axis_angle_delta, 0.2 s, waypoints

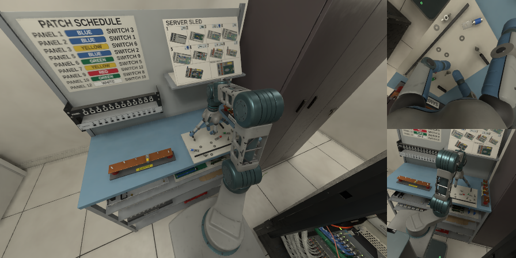R 497 -156 119, 0 1 -100, 100 5 0, 13, tips 0 -16 157, 124 0 138, 0 16 157, -124 0 138. Base. Camera 16 134 675, 67 -25 -70, -35 -94 0

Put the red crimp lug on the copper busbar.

position: 0.3 -7.0 -1.7; rotation: -0.02 -0.01 1.00 6.2; gripper: 1.4; thumb: 0.0 0.1 0.0; index: 0.0 0.0 0.0; middle: 0.0 0.0 0.0; ring: 0.0 0.0 0.0
base: 0.0 0.0 0.0
